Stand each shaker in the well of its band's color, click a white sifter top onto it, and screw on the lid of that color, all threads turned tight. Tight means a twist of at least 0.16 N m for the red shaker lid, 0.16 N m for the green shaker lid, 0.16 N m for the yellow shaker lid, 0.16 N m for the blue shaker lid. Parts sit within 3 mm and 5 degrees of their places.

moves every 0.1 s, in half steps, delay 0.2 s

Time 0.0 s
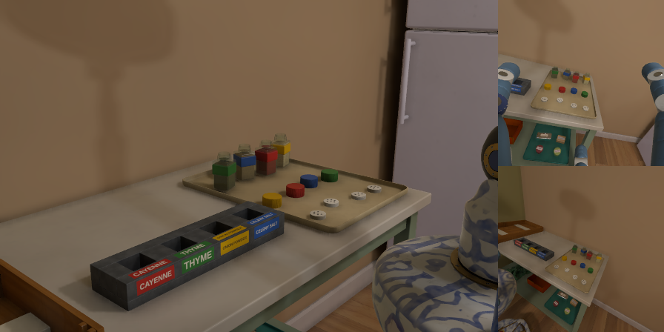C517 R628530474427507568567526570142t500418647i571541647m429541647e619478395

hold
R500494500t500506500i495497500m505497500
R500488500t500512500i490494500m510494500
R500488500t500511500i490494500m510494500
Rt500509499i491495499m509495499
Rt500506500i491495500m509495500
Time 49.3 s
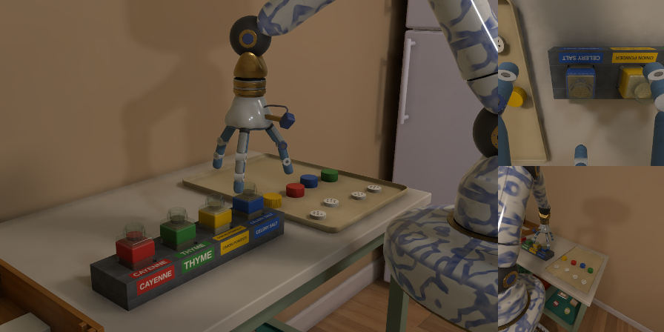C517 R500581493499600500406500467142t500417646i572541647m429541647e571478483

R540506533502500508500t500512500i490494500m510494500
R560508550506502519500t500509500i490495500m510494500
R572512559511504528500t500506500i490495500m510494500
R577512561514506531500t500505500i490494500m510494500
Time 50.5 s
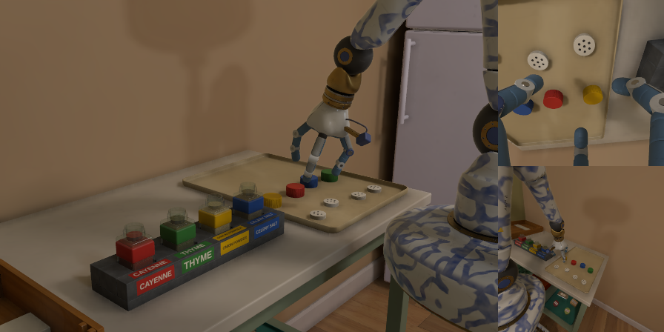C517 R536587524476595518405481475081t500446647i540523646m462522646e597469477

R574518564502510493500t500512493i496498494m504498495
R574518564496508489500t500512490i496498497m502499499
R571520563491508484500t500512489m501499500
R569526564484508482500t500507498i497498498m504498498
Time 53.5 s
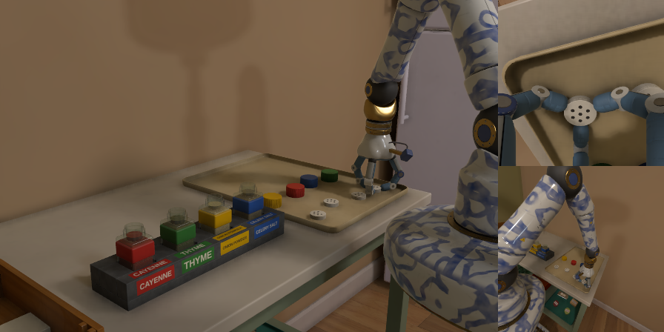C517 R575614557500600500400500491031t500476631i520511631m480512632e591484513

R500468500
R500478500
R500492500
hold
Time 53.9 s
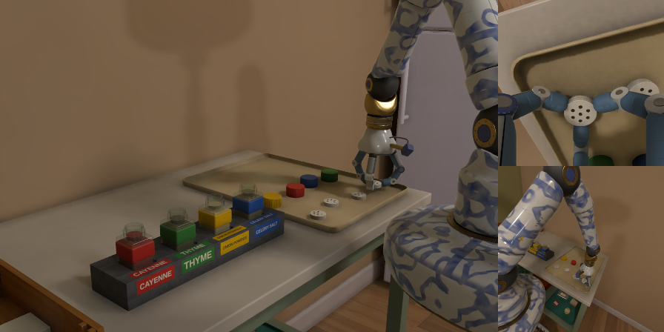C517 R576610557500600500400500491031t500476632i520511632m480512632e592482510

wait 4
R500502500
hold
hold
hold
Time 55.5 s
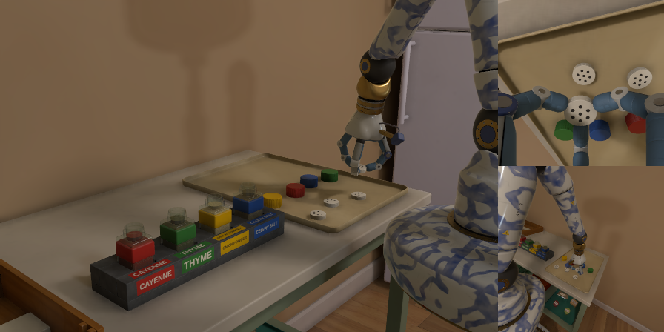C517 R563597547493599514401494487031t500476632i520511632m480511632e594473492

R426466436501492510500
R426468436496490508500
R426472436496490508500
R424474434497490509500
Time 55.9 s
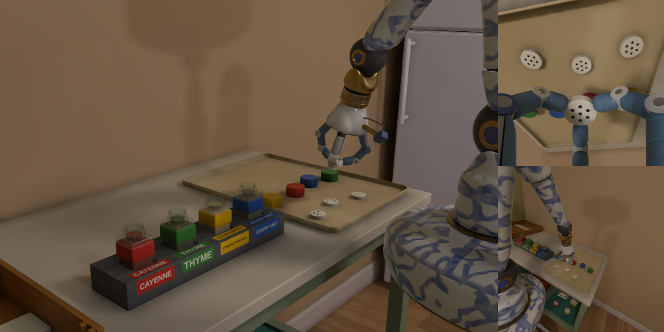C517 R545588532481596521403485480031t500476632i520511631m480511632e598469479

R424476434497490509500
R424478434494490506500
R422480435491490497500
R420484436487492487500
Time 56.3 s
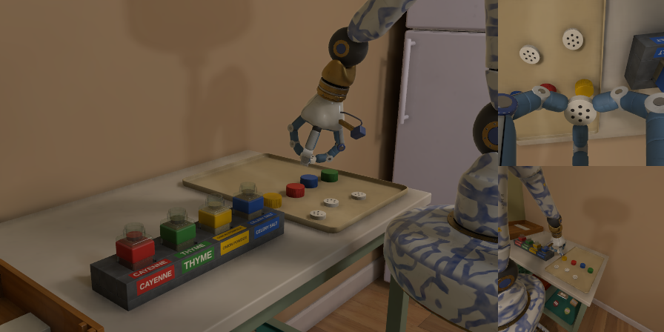C517 R531583519474595518406480474031t500476632i520511631m480511632e598469474

R420490436484492478500
R420496436482492470500
R424506441486494471500
R435516448491496478500
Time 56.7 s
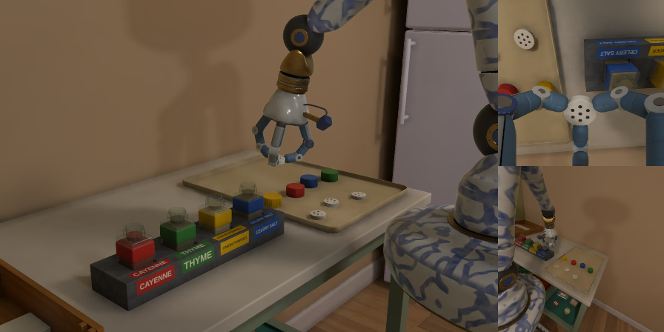C517 R514579505483598508406486469031t500476632i520511631m480511632e588471478

R460526467496498487500
R483532487499498496500
R497520497
R500506500
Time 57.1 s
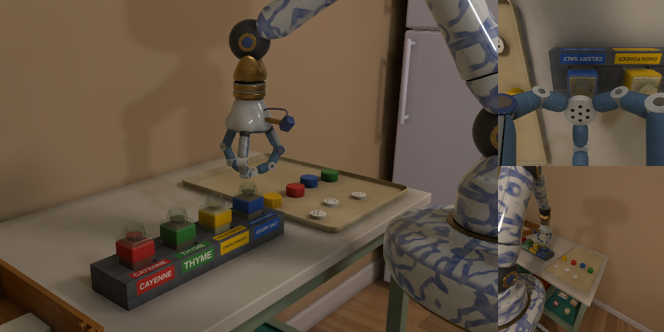C517 R501583494500600500406500467031t500476632i520511631m480511632e571478484

hold
hold
R500506500
R500512500
R501516502
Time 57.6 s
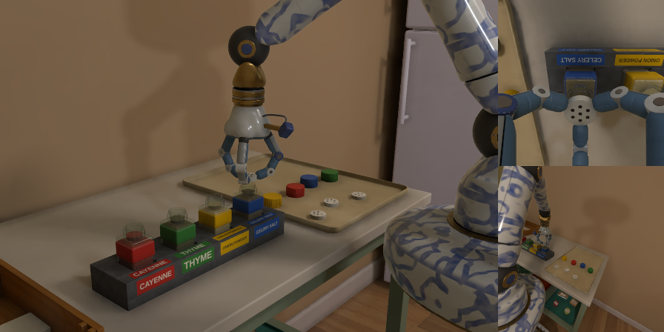C517 R500585493500600500406500466031t500476632i520511631m480511632e569479484

R500514500t500502499i497498499m502499499
R500510500t500501500i499499500m501500500
R500506500t500499500i501500500m499500500
Rt500499500i501501500m499500500
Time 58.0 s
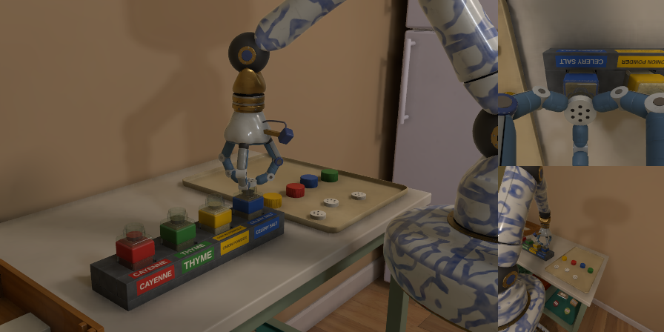C517 R500589493500600500406500466031t500476632i520511631m480511632e568480485

Rt500498500i502501500m498501500
Rt500497500i502501500m498501500
Rt500496500i503502500m497502500
Rm497502500
Rt500499500i502502500
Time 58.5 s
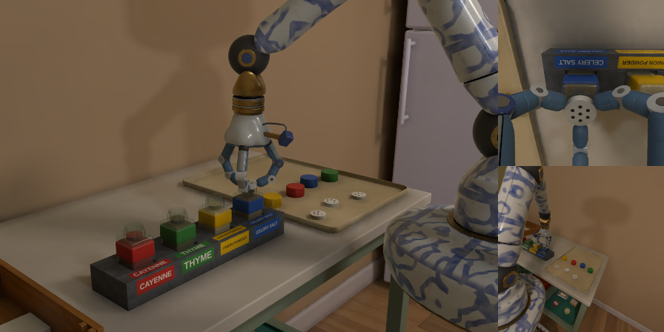C517 R500589493500600500406500466035t500474632i522512632m478512632e568480485

R502492499
R504482499t500499500i498500500m502500500
R504482499t500504500i493497500m507497500
R500486500t500510500i490495500m510495500
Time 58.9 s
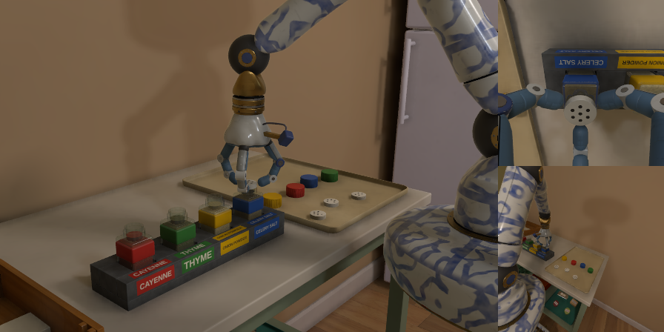C517 R500589493500600500406500466041t500471632i525514632m475514632e568480485

R498492501t500512500i490494500m510494500
R500496500t500510500i496498500m504497500
Rt500503500i496498500m504498500
R503504501t500500498i494496497m506496496
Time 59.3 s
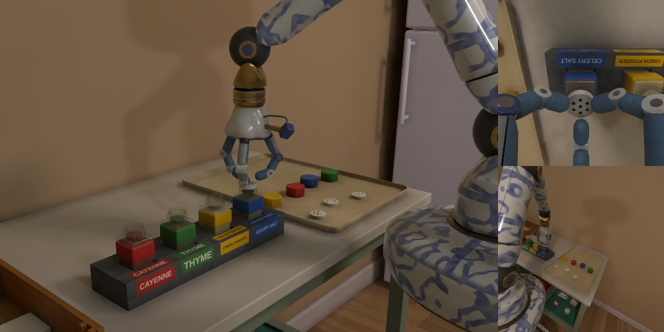C517 R500586493500600500406500466023t500480632i516510632m484510633e569479484

R501510502t500499500i499499500m501499500
R500516500t500501499i498498498m503498498
R500522500t500509496i490494493m510494493
R500530500t500502502i501501502m499501502
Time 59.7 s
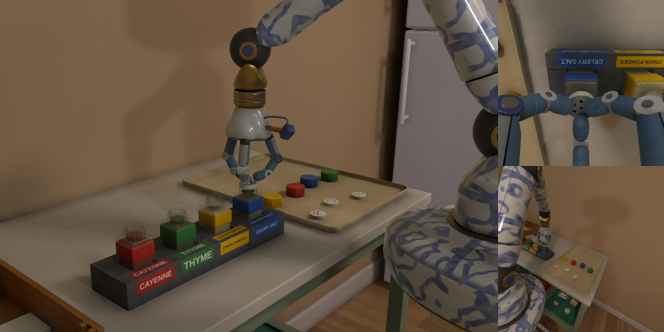C517 R501586493500600500406500466013t500483631i511507631m489506631e569479485

R496536499t500503500i496498499m504498498
R497538499t500506499i491496496m509496495
R495538497t500508498i489494494m511494493
Rt500506500i490495496m511495495
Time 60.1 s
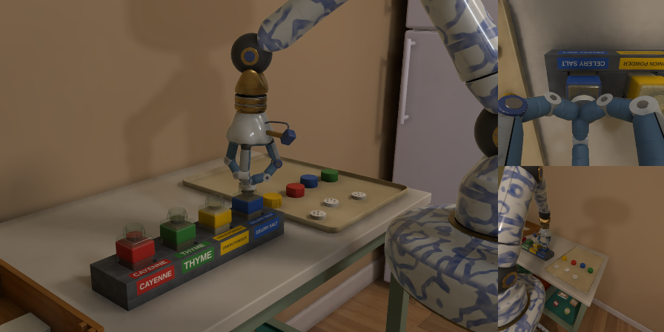C517 R501589493499600501406500466002t500488627i507503626m493503627e568480485

Rm510496496
R497536499i491496497
R497534499t500504501i491497497m509497497
R497516499t500501502i495499500m505499499
R500494500497502499500t500497505i502503504m498503504
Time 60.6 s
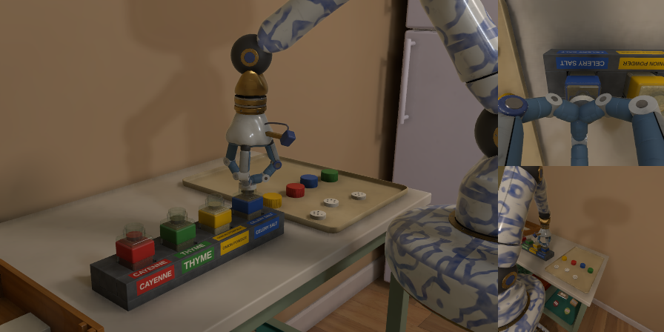C517 R501589493499600501406499466000t500490625i506502625m493502625e568480485

R511478509499504504500t500487507i513509507m487509507
R530466522503506510500t500480505i519512506m482513505
R555472541507510523500i517510504m484510504
R573488556512512538500m491506501
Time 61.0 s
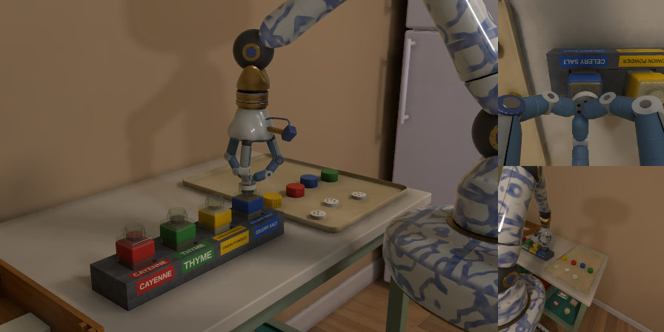C517 R502586495498600500405498468016t500482632i513507630m487507631e570479484

R584500563514514537500t500498500
R586508564514516529500
R583516568511518513500
R581518568504518499500
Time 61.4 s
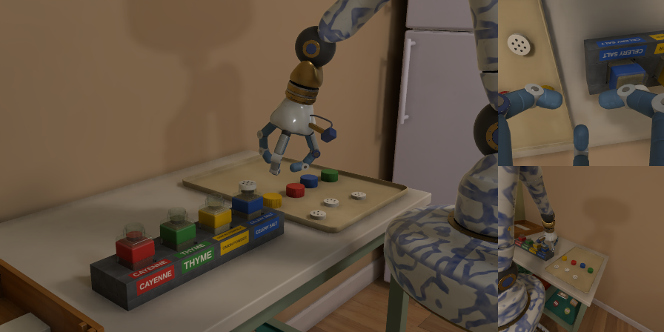C517 R518584507474596511406477476044t500470633i526515633m475515633e590471478

R579522567499518492500
R579526567499518490500
R579530567498518488500
R576532566495518485500
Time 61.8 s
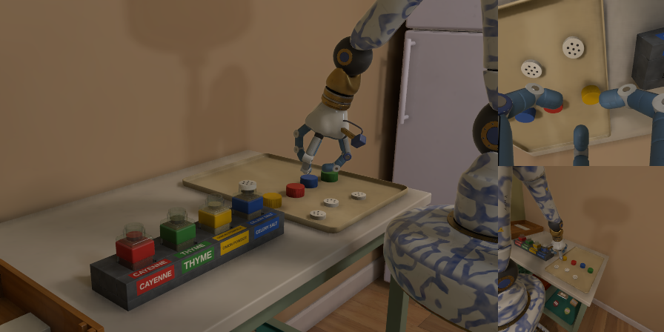C517 R536588522475595517403477489044t500470633i526515633m474515633e597469476

R577536568487516479500
R574542566479516475500
R569548562478514478500
R560554554482512483500
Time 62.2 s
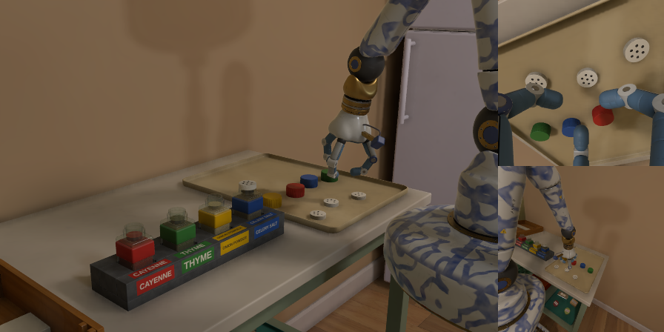C517 R551594534486598514401486500044t500470633i526515633m474515633e595471485

R539552536488508489500
R518544515
R505526503
hold
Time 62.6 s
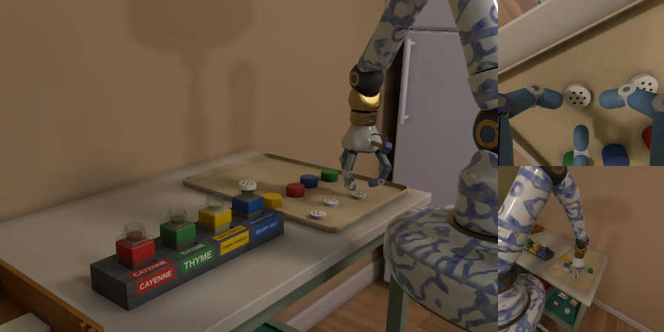C517 R564607544499600499401499510044t500470633i526515633m474515633e589478501

hold
hold
R499506503
R499514504
R499520503
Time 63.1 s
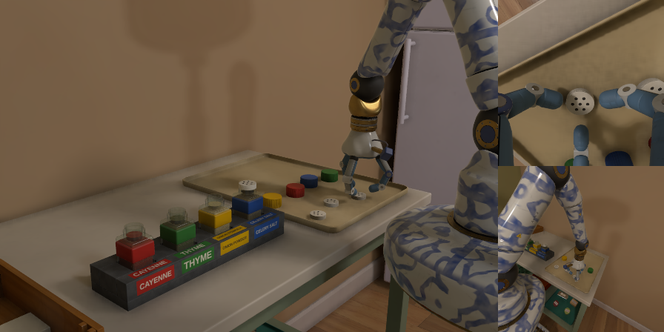C517 R564609544500600500401500510044t500470633i526515633m474515633e588479504

R498522501t500504500i497498500m502498500
R500516500t500506500i495497500m504497500
R500510500m504497500
Rt500504500i496498500m504498500
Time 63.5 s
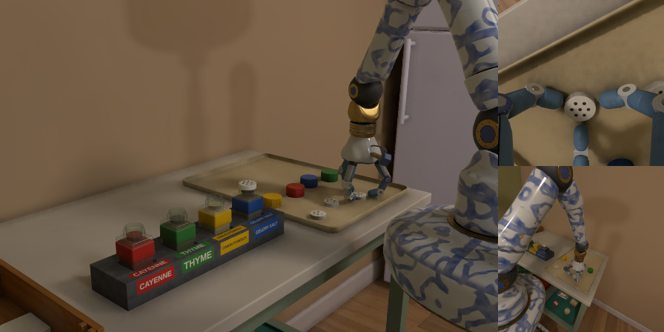C517 R564613545500600500401500510043t500471633i526515633m475515633e587481507

R500506500501500497500i496498500m504498500
Rt500499501i499500501m504498501
Rt500499500i499499500m501499500
Rt500501499i496498499m504498498
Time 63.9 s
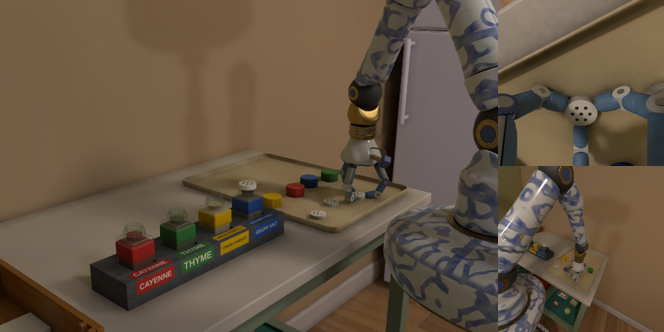C517 R564613545500600500401500510032t500476632i521512632m479512632e586481507

R502504499
R502498499t500503499i495498499
R500490500i496498499
R500478500
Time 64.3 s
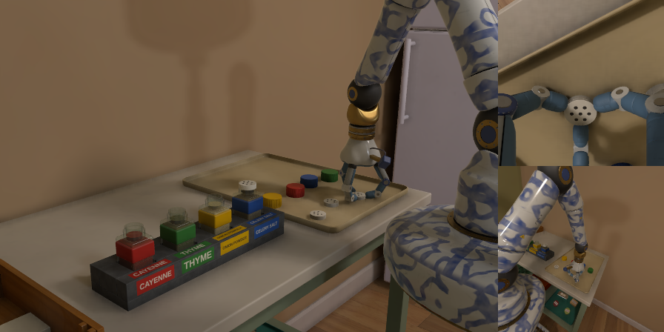C517 R564613545501600500400501510031t500476632i520511631m480511632e586481507

R500470500
R500478500
hold
hold
